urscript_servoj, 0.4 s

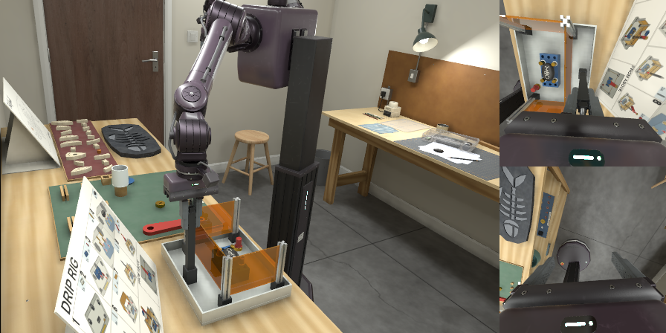R joints 134 30 -128 97 -73 35 149, 504 -183 393, 0 0 -100, 0 -100 0, 110. L joints 67 127 -148 53 -21 49 17, -223 732 175, 0 0 -100, 43 90 0, 17. Torso joints 893. Base. Camera -758 1318 655, 51 -77 -39, -81 -58 8
servoj([2.3409, 0.5308, -2.2391, 1.6914, -1.2735, 0.6153, 2.6008]) # right
rq_move(0) # right
servoj([1.1756, 2.2097, -2.5758, 0.9205, -0.3698, 0.8537, 0.2923]) # left
rq_move(215) # left
set_torso([0.893])
set_base([0.000, 0.000, 0.0000])

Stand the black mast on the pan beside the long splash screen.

servoj([1.3532, 2.2181, -2.5727, 0.8159, -0.5767, 0.8089, 0.0992]) # left
rq_move(175) # left
set_base([0.000, 0.000, -0.0002])
